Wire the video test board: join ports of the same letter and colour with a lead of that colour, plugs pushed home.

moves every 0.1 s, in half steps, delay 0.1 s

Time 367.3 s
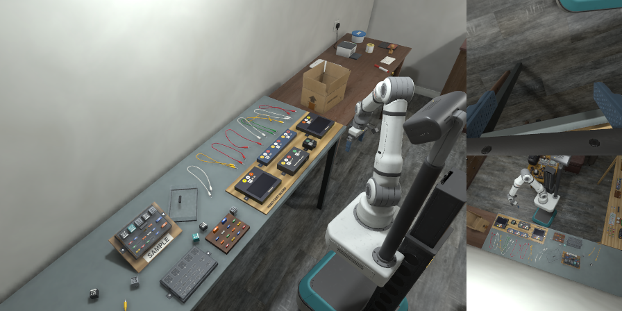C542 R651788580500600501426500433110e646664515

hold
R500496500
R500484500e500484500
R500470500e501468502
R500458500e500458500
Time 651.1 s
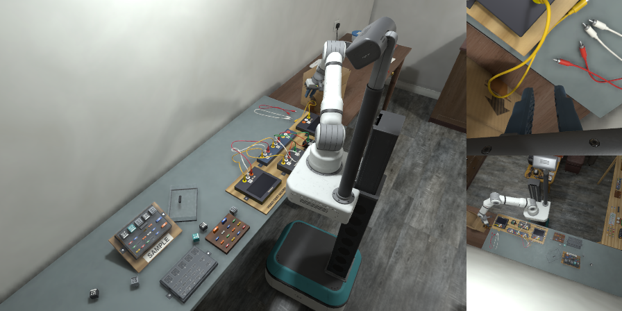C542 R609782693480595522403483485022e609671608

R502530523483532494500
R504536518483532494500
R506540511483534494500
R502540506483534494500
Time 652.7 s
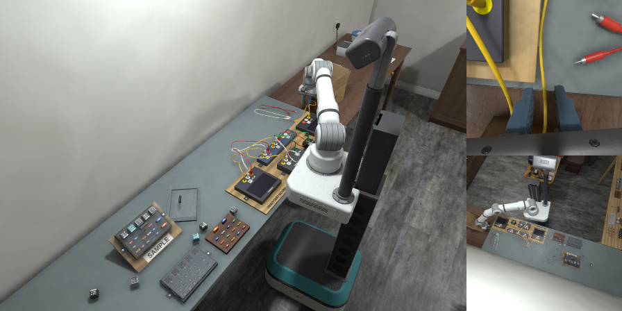C542 R609804698497600494412501548022e604700621

R500524500
R500530500501500502492
R500526500501500502500
R500518500
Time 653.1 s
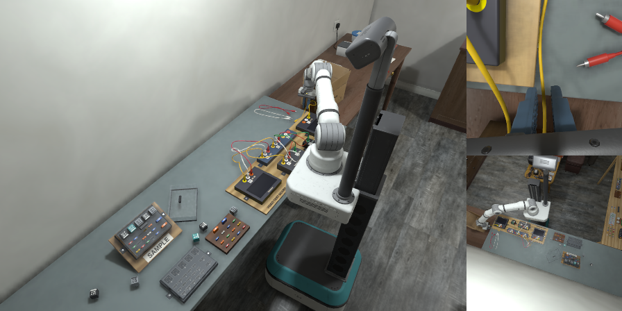C542 R609809698497600494412500547014e604704622

R500510500
hold
hold
R500498500500500500486
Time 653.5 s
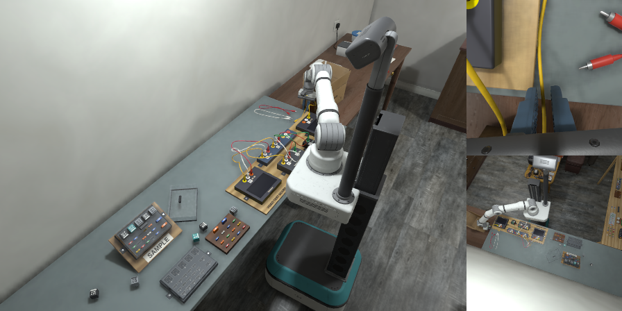C542 R609811698497600494412500547014e604705622

R500500500
hold
hold
hold
hold
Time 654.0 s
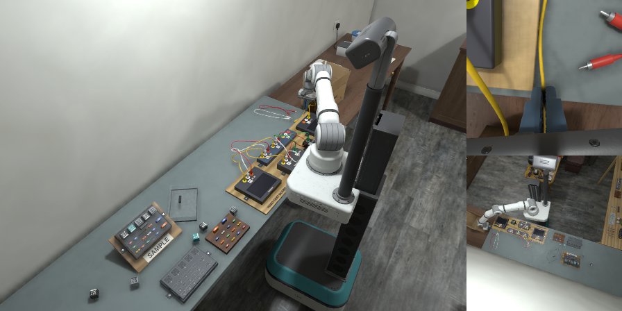C542 R609811698497600494412500547001e604705622

R500498500
R499490498
R496480495
R493464492
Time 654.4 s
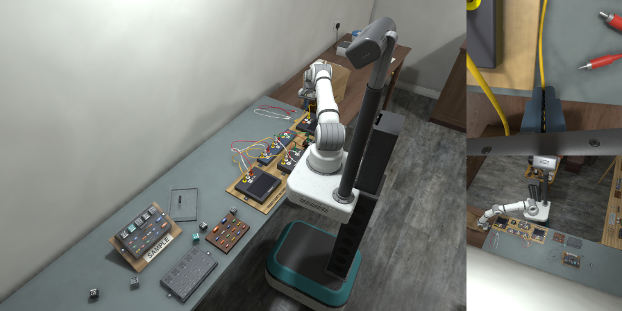C542 R609809698497600494412500547001e604703622

R489452489
R486442486
R480440482498498501500
R471444473498496501500
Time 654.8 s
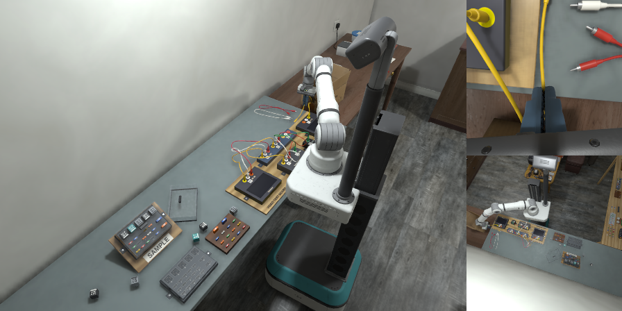C542 R606797695496600494412500547001e602692619

R459454464500494500500
R445464456500492500500
R435474456498490501500
R427486459498488501500
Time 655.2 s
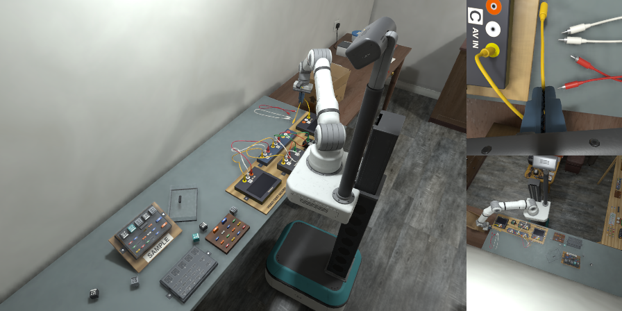C542 R596790687497600494410500543001e598681614

R424494462496486501500
R421498465496484501500
R420502468496482501500
R423502471498484501500
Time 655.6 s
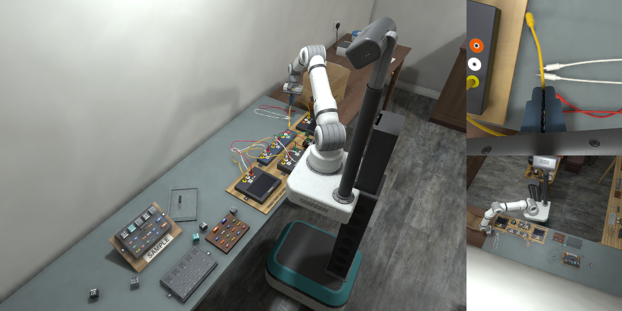C542 R577789679497600491405500530001e587674610

R432502472498486501500
R452500480498490501500
R472500487498494501500
R487500494
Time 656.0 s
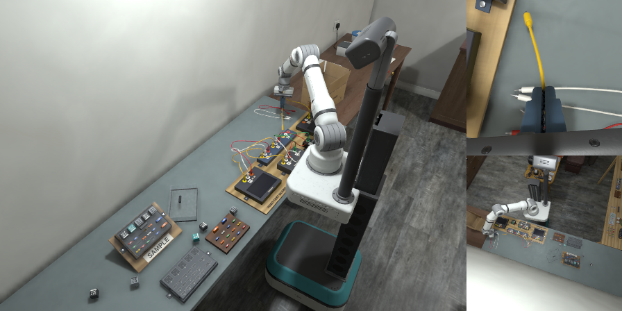C542 R566789674498599489403500523001e580673609

R496498500
hold
hold
hold
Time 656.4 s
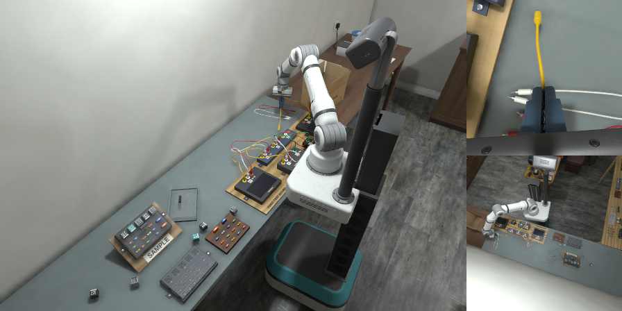C542 R565789674498599489403500523001e580673609

R498508501
R497516503498498501500
R492528507494494502500
R487540511493492503500
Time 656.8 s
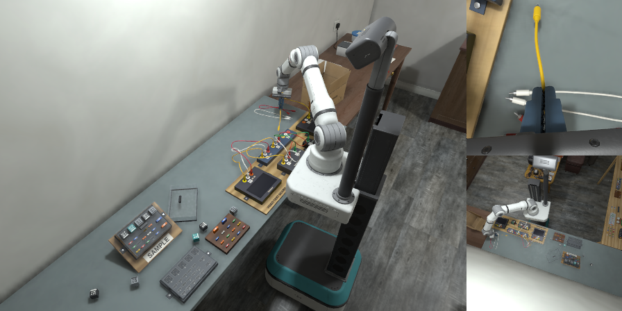C542 R565792675497599487402500521001e579677611

R484550514493492503500
R484552514492492501500
R485550512492492501500
R486546509493494503500
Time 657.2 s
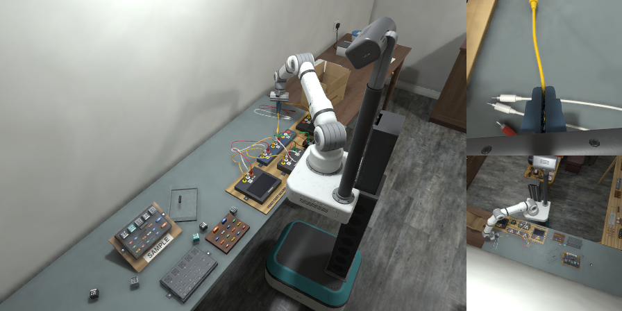C542 R561803678497598481401500515001e577690616

R489538506494496502500
R493530503496496500500
R494522500496496501500
R496512501498498501520
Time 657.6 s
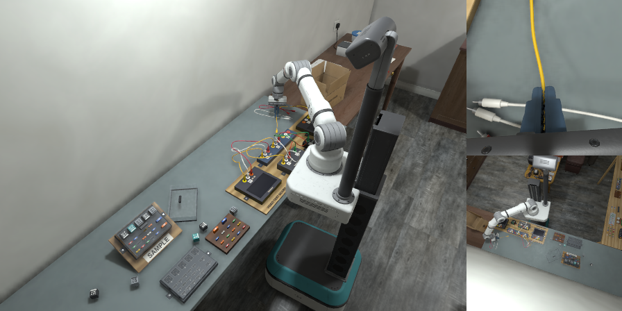C542 R559810679497597477401500511001e576699619

R501504502
R500500500500500500500
hold
R500500500
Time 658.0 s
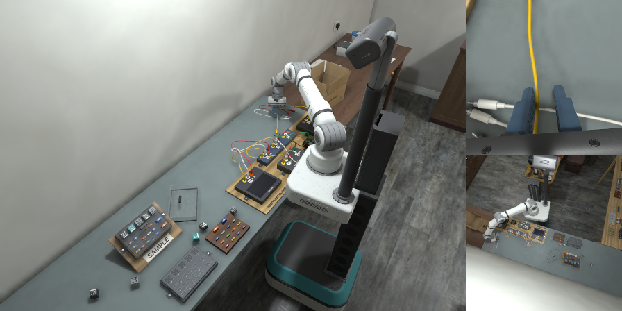C542 R559811679497597476401500511021e576700619

hold
hold
hold
R500490496496500501505
R498480490492502501500
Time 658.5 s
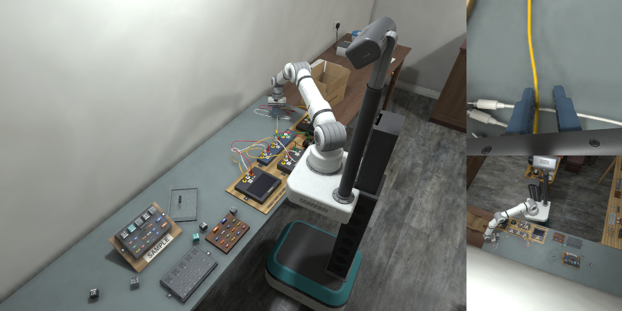C542 R559811679497597476401500511021e576700619

R499466481485502501500
R498456471480502503500
R498456456474504503500
R497466439472504504500
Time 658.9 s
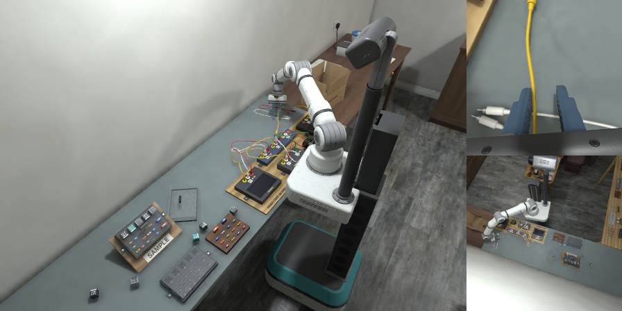C542 R559803674495593465401499513027e577697618

R494480427470504505500
R494490421470506505500
R497500422470504505500
R497506429472504504500
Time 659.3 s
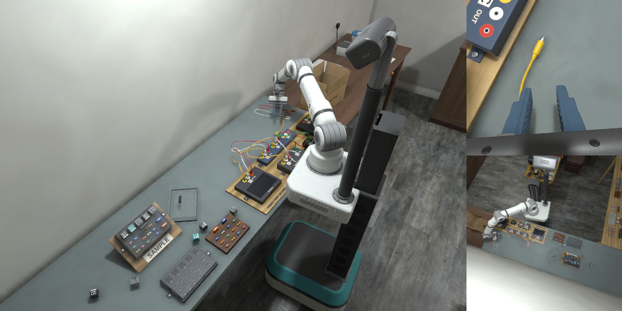C542 R558799658490583445401499517026e577694618

R495514442474504503500
R497518458479502501500
R500518477485502501500
R500514489492502501500
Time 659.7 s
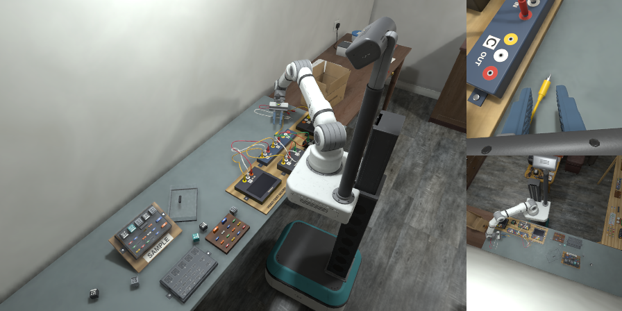C542 R557802647487572432402500519026e577699619

hold
hold
hold
R500498500500502500500
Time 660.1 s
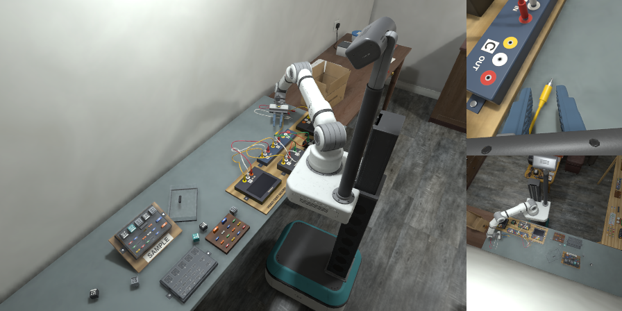C542 R557804646486571431402500520026e578700619

R499498498500508500500
R499498496500514500500
R500496494501520502500
R499496492501526502500
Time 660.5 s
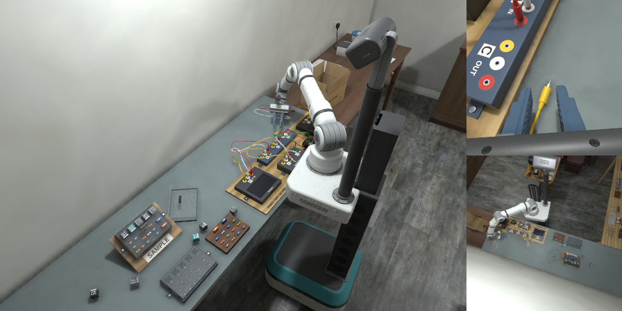C542 R557803645479571432404500529026e580698619

R498498490500530500500
R498500490500530500500
R498500490500530500500
R499500492500526500500
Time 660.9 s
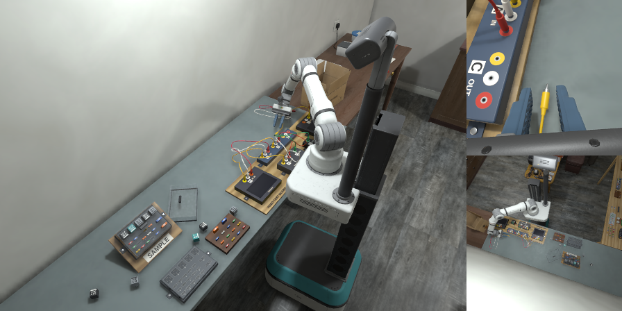C542 R556803643465571439413500550026e584693618

R500502494500524500500
R500504496500518500500
R499502498500510500500
R498500501500504500500
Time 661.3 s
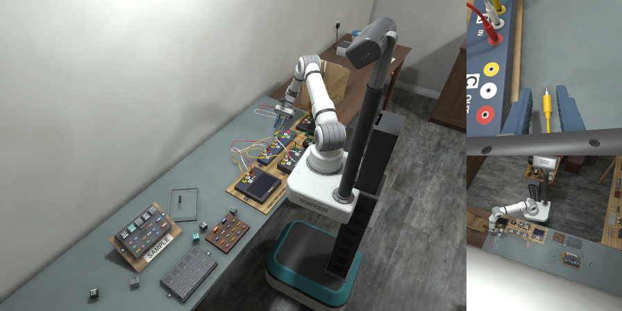C542 R556804642457571444421500561026e587690618

hold
hold
R502508499500500500493
R501520497
R499530498
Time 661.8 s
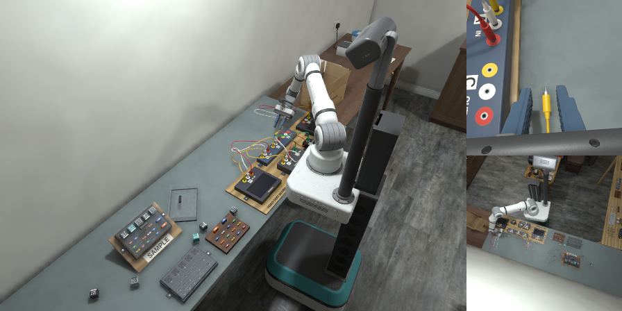C542 R556805642457571444421500561026e587692618

R499534498
R500530500
R500526500
R500518500
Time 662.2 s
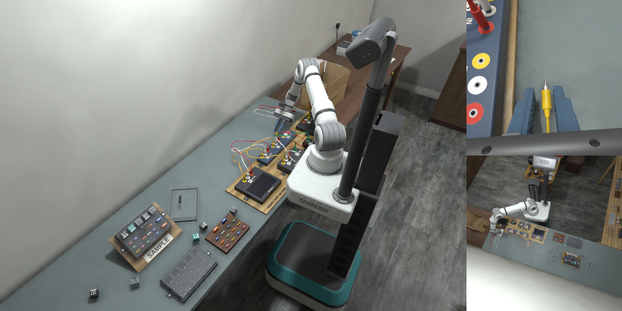C542 R556812642457571444421500561019e587697620

R500512500
R500506500
hold
hold
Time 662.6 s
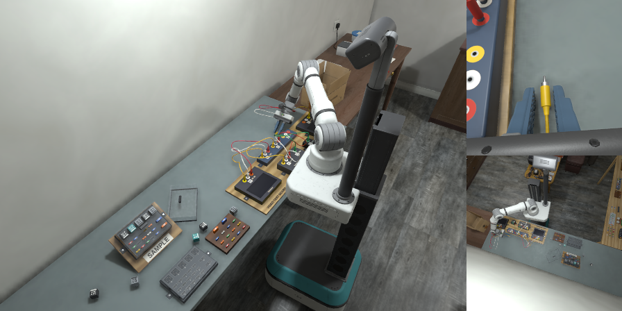C542 R556814642456570444421500561019e587698620

R500502500500500500480
hold
hold
hold
hold
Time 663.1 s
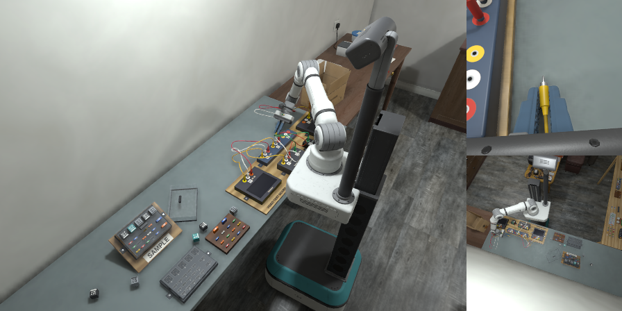C542 R556814642456570444421500561009e587698620

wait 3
R499492498
R499482498
R501466497503498501500
R501458497506492504500
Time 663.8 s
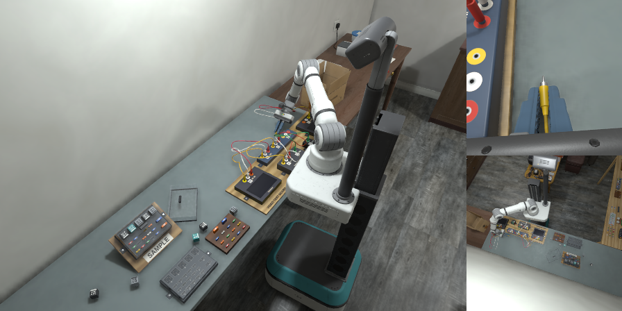C542 R556812642456571444421500561009e587697620

R503458497512486508500
R502464495518480513500
R504470494520476514500
R504472492520476514500
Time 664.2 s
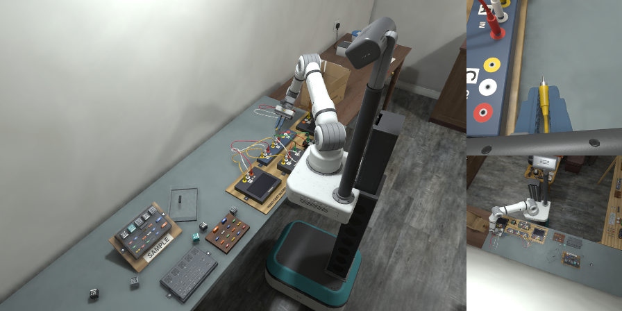C542 R556803641458573447415488551009e587686616

R502472493523476515500
R502472495523474515500
R504474494522474513500
R504476494522474513500
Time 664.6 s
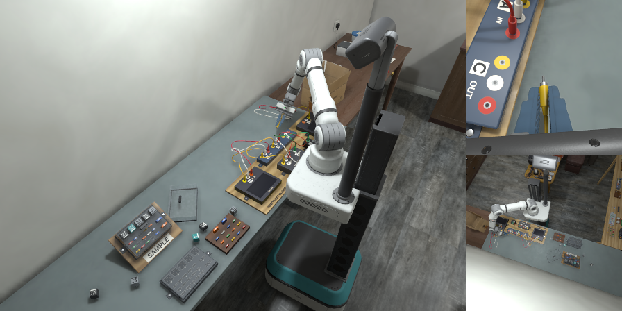C542 R557797640459577451409471530009e587677612

R504474494521476516500
R504472494521476516500
R504474494523476515500
R504474492523474515500
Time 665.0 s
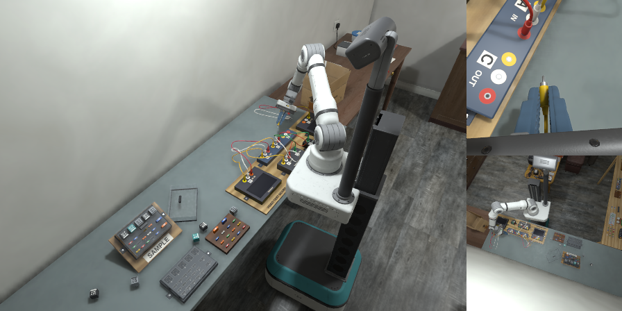C542 R558792638459581457410458507009e588670607

R504474494522474513500
R502474495522476513500
R502474495521476516500
R504474494521474516500
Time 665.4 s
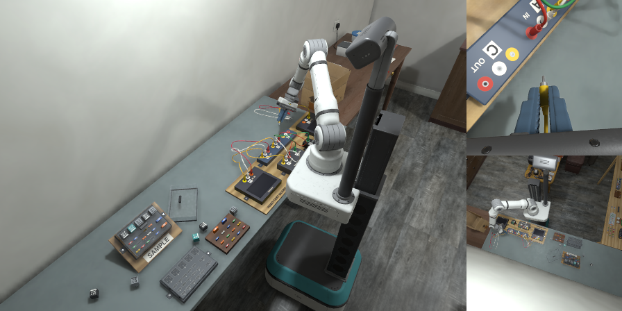C542 R559786637458583463415450483009e589663603

R506476493523474515500
R506478493523476515500
R509484490523476515500
R514492486522476513500
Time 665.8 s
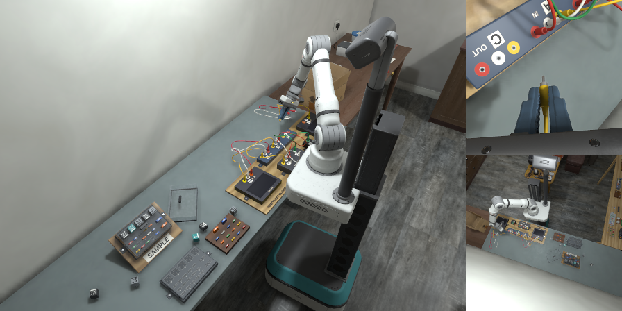C542 R560781636455584469427445459009e591657598

R517496483520476514500
R519498482521474516500
R522500483523474515500
R521500482523474515500
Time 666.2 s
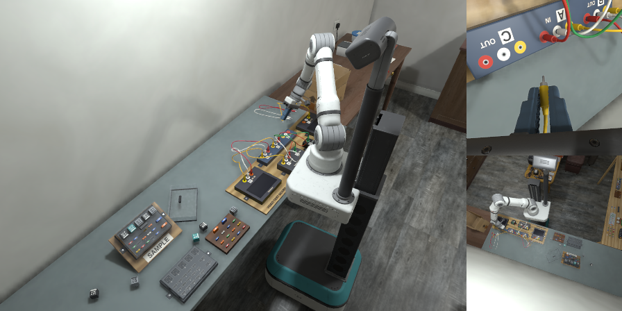C542 R564781632451583474443447437009e594654596

R518502480522476513500
R519502482522476513500
R517504483523474515500
R513510484523474515500
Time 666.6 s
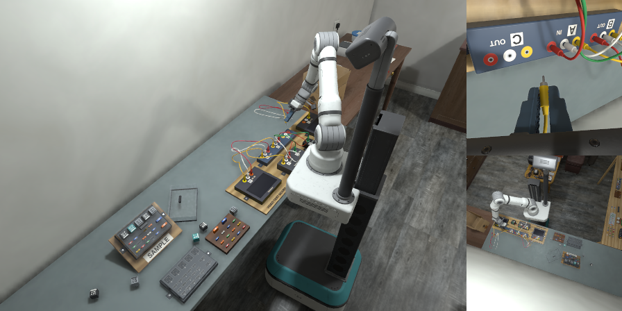C542 R568781628447582478462454420009e598653594

R506516487523474515500
R503522490523476515500
R500524489523476515500
R498526490522474513500
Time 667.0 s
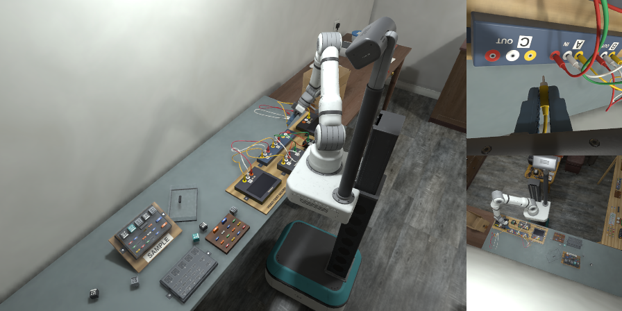C542 R569785625442579482483466408009e601656597

R495524493522474513500
R492524495521476516500
R488524496523476515500
R486522497523476515500
